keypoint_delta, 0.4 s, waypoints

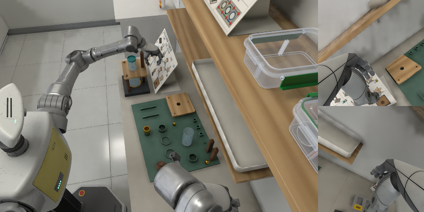R 146 671 173, 0 100 0, 100 0 1, 104, tips 9 -10 133, 25 112 135, 7 113 135, -11 113 131. L -31 886 1044, 3 100 0, -98 3 -21, 45, tips 14 -21 134, 26 -82 136, 6 -81 136, -11 -44 71. Base. Camera 1200, 0 78 62, 100 0 0

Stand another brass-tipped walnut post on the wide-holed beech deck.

R500500500500500500500500500 L593554398502501499502500501t500500500i500500500m500500500r500500500 B500500500
